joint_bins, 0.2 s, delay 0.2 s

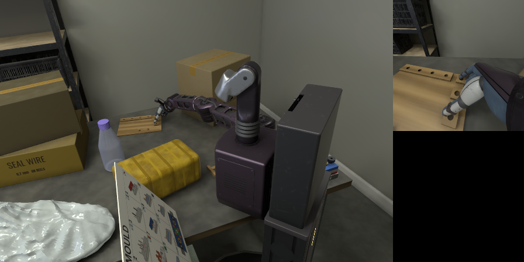R joints 84 29 -105 19 101 -29 60, 751 -375 27, 50 38 -78, 58 -81 -3, 51, tips 13 -5 105, 12 81 106, 5 37 61, -8 34 54, -18 33 49. Torso joints 479. Base. Camera -208 606 741, 49 -70 -52, -84 -54 -7

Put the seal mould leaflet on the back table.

139 138 117 152 112 127 153 171 128 128 128 128 127 129 128 128 128 128 128 128 128 128 128 128 128 128 128
